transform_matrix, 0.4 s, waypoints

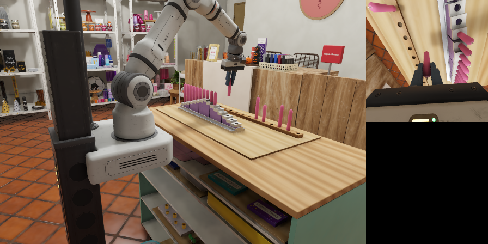R 649 168 195, 4 20 -98, -99 16 0, 15. Base. Camera -245 -820 409, 50 81 -31, 85 -52 1
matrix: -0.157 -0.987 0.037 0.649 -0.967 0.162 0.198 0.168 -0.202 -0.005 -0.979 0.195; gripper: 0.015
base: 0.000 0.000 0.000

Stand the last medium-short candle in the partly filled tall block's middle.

matrix: -0.058 -0.998 0.015 0.572 -0.980 0.060 0.191 0.117 -0.191 -0.003 -0.982 0.208; gripper: 0.009
